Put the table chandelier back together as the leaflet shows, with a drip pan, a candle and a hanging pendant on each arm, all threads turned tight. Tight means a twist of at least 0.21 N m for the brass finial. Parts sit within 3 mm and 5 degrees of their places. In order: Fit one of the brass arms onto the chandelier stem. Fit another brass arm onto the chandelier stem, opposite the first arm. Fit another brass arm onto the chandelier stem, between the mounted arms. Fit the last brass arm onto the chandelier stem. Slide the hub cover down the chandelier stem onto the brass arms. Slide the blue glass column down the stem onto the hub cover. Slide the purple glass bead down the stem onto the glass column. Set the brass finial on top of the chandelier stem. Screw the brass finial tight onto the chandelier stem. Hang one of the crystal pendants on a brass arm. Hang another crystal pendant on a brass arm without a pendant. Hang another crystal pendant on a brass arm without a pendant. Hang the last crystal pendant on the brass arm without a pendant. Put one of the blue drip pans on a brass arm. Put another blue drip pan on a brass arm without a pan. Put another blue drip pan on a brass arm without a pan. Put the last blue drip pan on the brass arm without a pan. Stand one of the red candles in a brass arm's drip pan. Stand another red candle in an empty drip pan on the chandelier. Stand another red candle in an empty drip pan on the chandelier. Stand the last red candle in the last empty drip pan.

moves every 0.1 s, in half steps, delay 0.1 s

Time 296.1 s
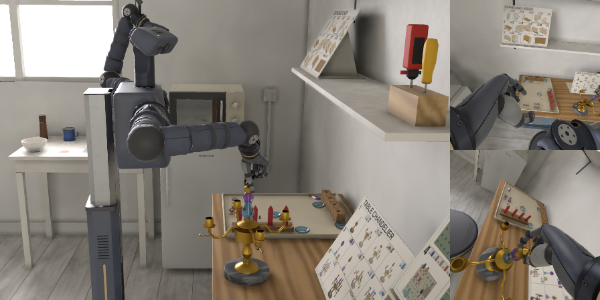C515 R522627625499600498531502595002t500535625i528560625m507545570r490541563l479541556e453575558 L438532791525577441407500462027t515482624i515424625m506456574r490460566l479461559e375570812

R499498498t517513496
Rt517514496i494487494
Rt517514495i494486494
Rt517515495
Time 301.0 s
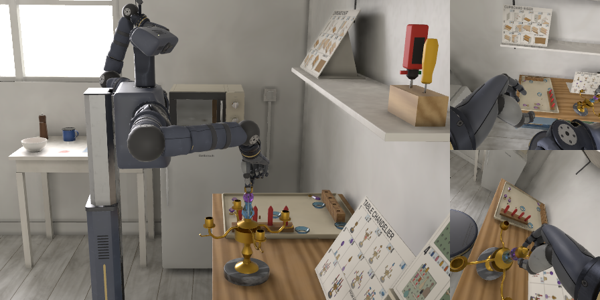C515 R522627625499600498531502595016t513526624i515569625m507545570r490541563l479541556e453575558 L438532791525577441407500462027t515482624i515424625m506456574r490460566l479461559e375570812

Rt485506500i514495500
Rt487508500i513492500
Rt495510500i505491499
Rt506514499i496487497
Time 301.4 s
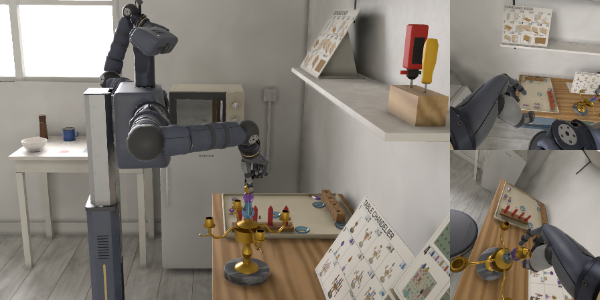C515 R522627625499600498531502595011t499529625i530565625m507545570r490541563l479541556e452575558 L438532791525577441407500462027t515482624i515424625m506456574r490460566l479461559e375571812

Rt514517498i491484495
Rt516511499
Rt516510499i494488496
Ri494488495
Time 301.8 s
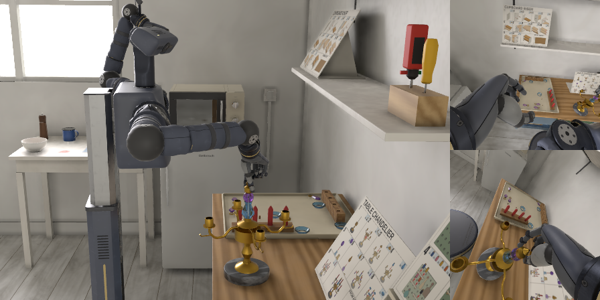C515 R521627625499600498531502595001t500535624i528559625m507545570r490541563l479541556e452575558 L438532791525577441407500462027t515482624i515424625m506456574r490460566l479461559e375571812

Rt516512498i493488495
Rt517513496i493487494
Ri493487494
Rt517514495i494486494
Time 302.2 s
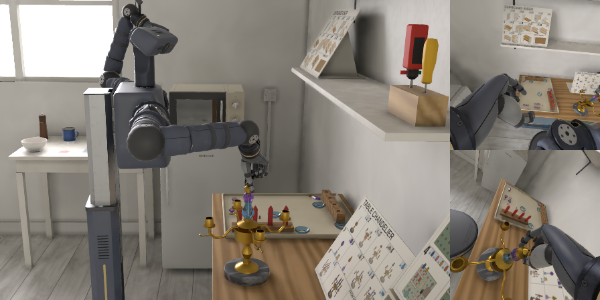C515 R522627625499600498530502595004t501534624i525561625m507545570r490541563l479541556e453575558 L438532791525577441407500462027t515482624i515424625m506456574r490460566l479461559e375571812

Rt517515495
R495498498t516516495i497485494
Rt511515496
Rt508506498i499493497
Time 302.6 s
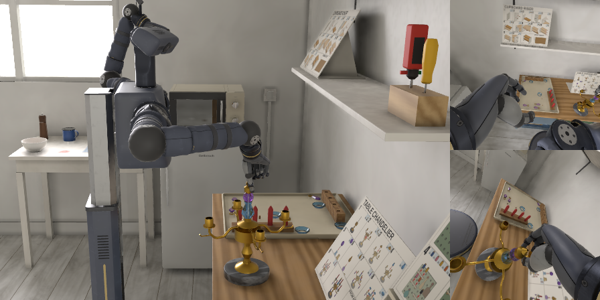C515 R523627625499600498531502595005t506534623i517562624m507545570r490541563l479541556e453575558 L438532791524577441407500462027t515482624i515424625m506456574r490460566l479461559e375571812

Rt506494501i500505501
Rt505489501i500509501
hold
Ri500504500
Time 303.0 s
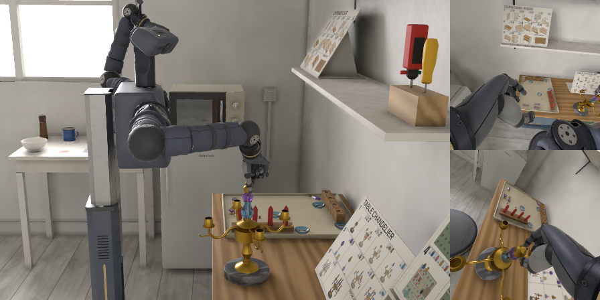C515 R522627625499600498531502595013t511528624i515567625m507545570r490541563l479541556e453575558 L438532791524577441407500462027t515482624i515424625m506456574r490460566l479461559e375570812

hold
hold
hold
Rt501500500m499499503r500500502l500499501
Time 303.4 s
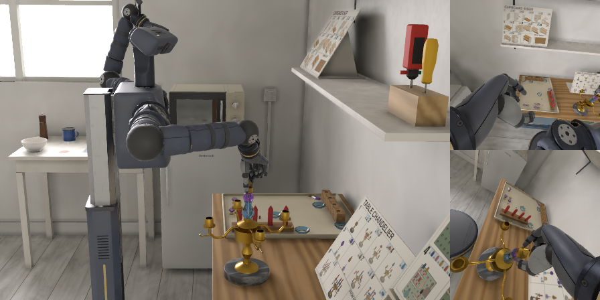C515 R521627625499600498531502595018t514524624i515570625m507545570r490541563l479541556e452575558 L438532791525577440407500462027t515482624i515424625m506456574r490460566l479461559e375571812

Rt501499500m499499504r500499503l500500502
Rt501502500m499499504l500498503
Rt501505500i500497500r500500502
Rm500500501
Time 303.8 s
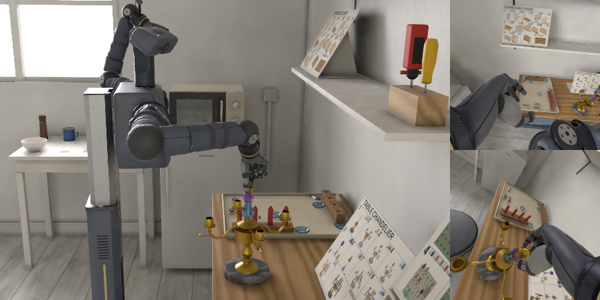C515 R521627625499600498531502595018t515524624i515571625m506544573r490540565l479540558e452575558 L438532791525577441407500462027t515482624i515424625m506456574r490460566l479461559e375571812

Rt500501500
Rt500499500i500497501
hold
Rt500499500i500496500
